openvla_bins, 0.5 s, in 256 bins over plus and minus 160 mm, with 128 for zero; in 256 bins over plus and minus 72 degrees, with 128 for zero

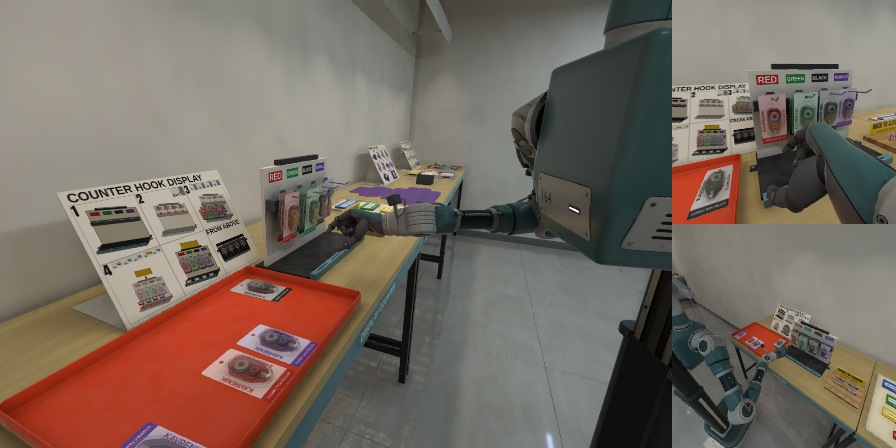R -1 38 866, -79 61 8, -42 -62 66, 33, tips 15 14 124, 15 80 125, 6 43 74, -10 40 66, -21 39 59. Base. Camera 400, 2 -96 -28

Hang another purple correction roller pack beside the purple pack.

95 163 38 162 91 100 88 128 128 128 128 128 128 128 128 128 128 128 128 128 128 128 128 128 128
